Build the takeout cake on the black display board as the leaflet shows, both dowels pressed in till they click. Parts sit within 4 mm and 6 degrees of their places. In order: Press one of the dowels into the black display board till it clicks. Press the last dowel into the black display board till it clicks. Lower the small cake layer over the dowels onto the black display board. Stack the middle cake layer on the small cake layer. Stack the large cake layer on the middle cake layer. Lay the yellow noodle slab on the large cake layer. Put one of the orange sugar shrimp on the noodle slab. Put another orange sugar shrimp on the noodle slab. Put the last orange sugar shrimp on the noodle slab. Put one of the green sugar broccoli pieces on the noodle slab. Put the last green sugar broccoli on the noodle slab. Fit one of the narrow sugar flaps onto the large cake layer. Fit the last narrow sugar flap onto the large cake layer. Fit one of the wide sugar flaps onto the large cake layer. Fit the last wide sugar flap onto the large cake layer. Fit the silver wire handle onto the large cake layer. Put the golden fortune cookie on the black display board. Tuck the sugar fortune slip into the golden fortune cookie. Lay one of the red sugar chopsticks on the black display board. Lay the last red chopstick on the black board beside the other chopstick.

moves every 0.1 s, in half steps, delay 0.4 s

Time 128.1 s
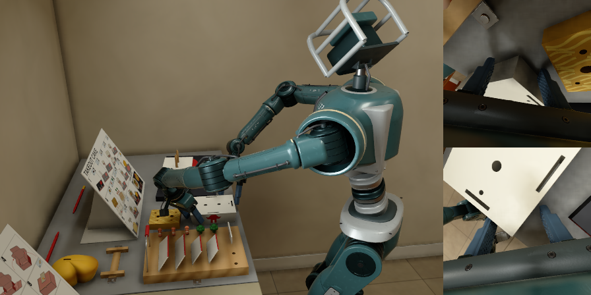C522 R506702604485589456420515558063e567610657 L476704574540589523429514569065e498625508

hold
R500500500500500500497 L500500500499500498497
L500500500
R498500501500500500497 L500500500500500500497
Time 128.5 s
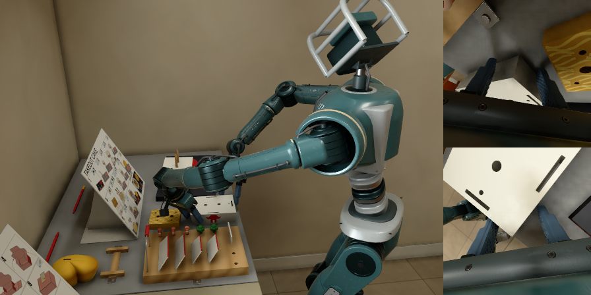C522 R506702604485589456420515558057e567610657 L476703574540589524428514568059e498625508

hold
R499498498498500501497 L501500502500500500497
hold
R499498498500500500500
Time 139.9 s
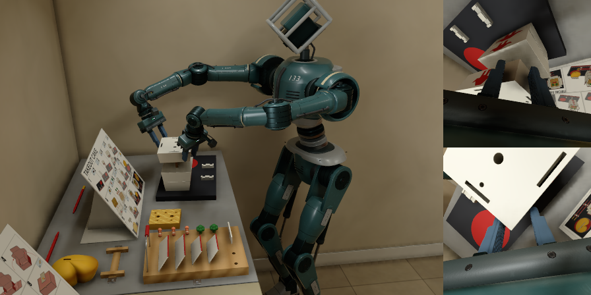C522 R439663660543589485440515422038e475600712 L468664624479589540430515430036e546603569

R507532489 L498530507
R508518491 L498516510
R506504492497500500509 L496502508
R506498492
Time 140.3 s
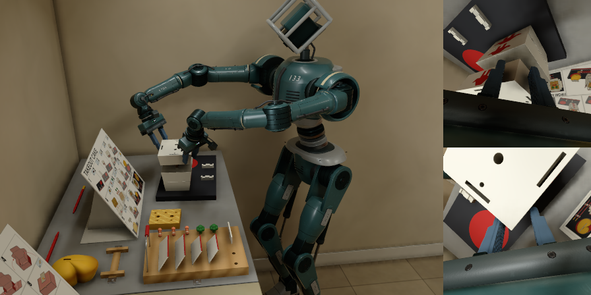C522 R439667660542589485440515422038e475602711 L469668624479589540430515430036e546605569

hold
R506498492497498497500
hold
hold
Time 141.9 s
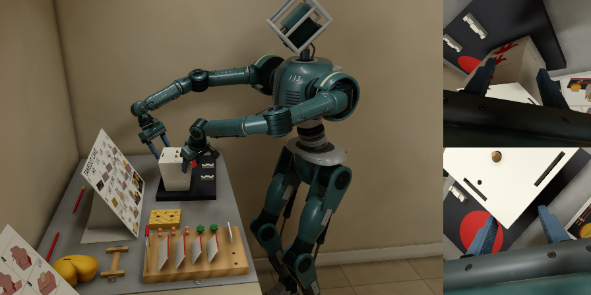C522 R439674659543589484441515420067e475607708 L470675624478589540431515429068e547608568

R493486504 L504482492
R484468506500500500540 L510462481
R478448508500500500540 L516444466496500498500
R475436508500500500539 L520442449489500493500
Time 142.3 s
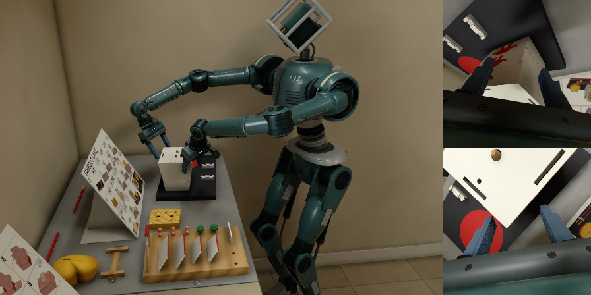C522 R438674659543589484441515420068e475607708 L471675624477589540431515429068e547608567

R482430507 L526460421472500485500
R494434502 L528490402457500476500
R500450503 L523522408456500475500
R503468500 L517548429460500476500
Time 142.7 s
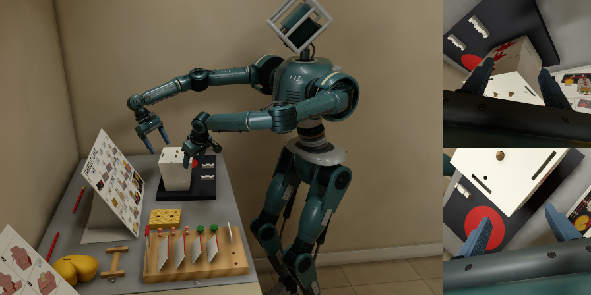C522 R435666661544589484441515421085e475605706 L473666618478590538431514429068e550604564

R502484499 L508550457472500485500
R502494499 L505538481484500493500
L502520493492500496500
hold
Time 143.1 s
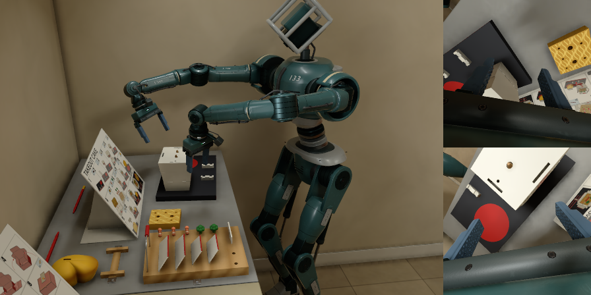C522 R433654662543589484441515421110e476600705 L479666599494599511433504426068e550595565

hold
hold
B502501501
B507506505
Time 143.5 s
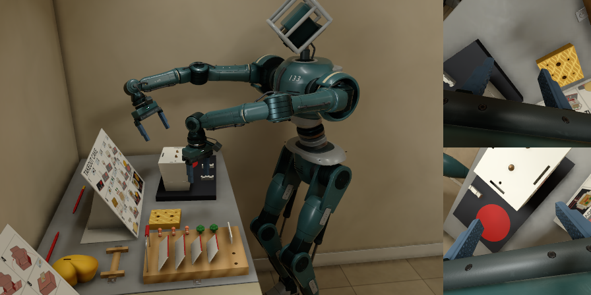C522 R434652661544589484441515421110e476598706 L479673595500600500433500426068e547597568

B515512510
B523519516
B530525520
B535529524
B539532526
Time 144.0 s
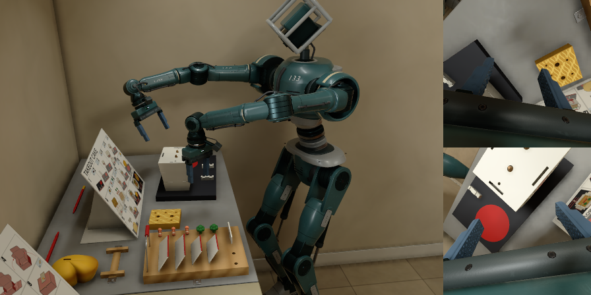C522 R433652660544589484441515420110e475598703 L479672593500600500433499426068e547597567

B541534528
B542535529
B542535529
B540534527
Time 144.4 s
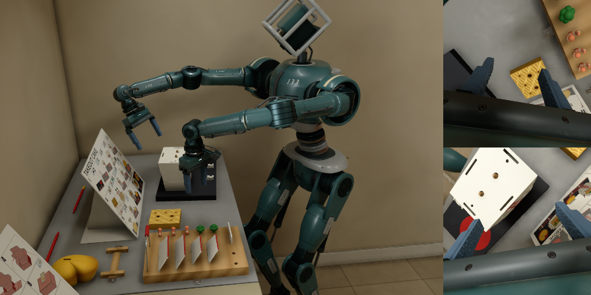C522 R429652635544589487446515417110e468598682 L479672572500600500438500422068e547597550

B536530525
B531526522
B525520517
B517514512
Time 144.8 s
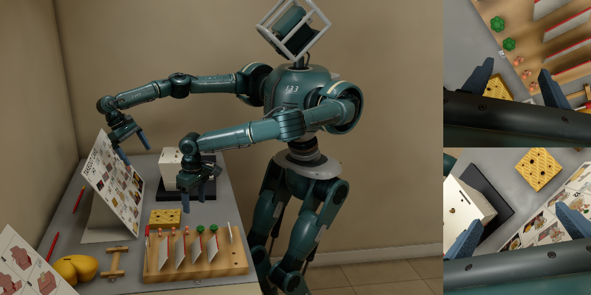C522 R424652598545589491454515413110e459598648 L479673540500600500445500417068e550597524

B510508507
hold
hold
hold
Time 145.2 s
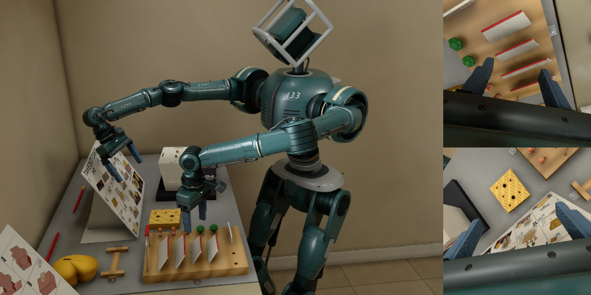C522 R423652570546589495460515410110e454598623 L482673515500600500450500413068e553597504

hold
hold
hold
hold
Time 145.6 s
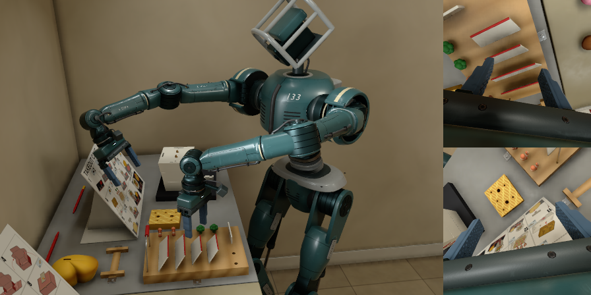C522 R423652565546589495461515409110e454598618 L483673511500600500451500413068e554597501

R516508510500498503500
R532516520499494506500
R543534527496488514500
R550556526494482521500
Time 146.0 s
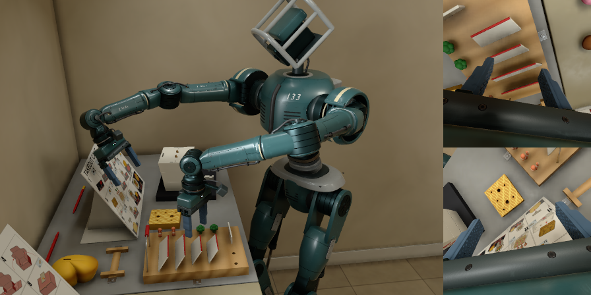C522 R423652565546589495461515409110e454598618 L483673511500600500451500413068e554597501

R554574525493476526500
R552584525494472531500
R550588523496470532500
R548590523497468531500
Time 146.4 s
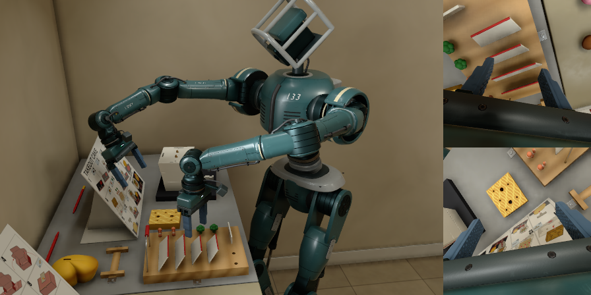C522 R429657569541591496465512407110e450595631 L483673511500600500451500413068e554597501

R539588519497470528500
R530584514499476524500
R522570511501484517500e500510482
R511550507502492509500e500514484
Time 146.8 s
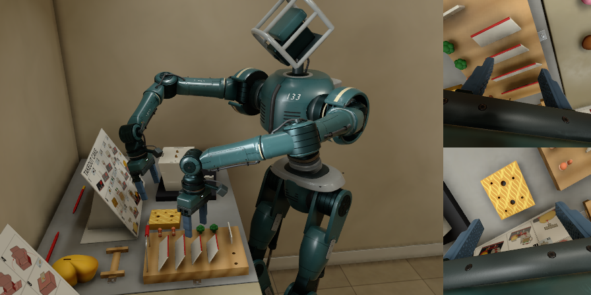C522 R440674574520598498483502402110e448595643 L483673511500600500451500413068e554597501

R504526502501496504500e499520496
R501510502e499512506
Re500502500
R500500500
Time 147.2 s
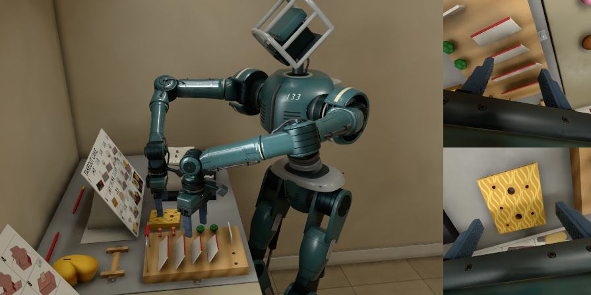C522 R447692577502600500501500400110e448599642 L483673511500600500451500413068e554597501

hold
R500508500
R500518500
R502528499
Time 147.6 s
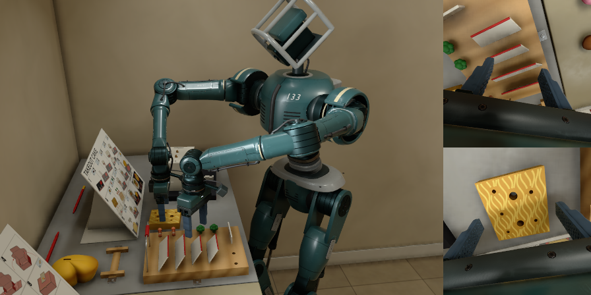C522 R447696578500600500503500400110e448601641 L483673511500600500451500413068e554597501

R502534499499500498500
R500532500
R500526500
R500516500
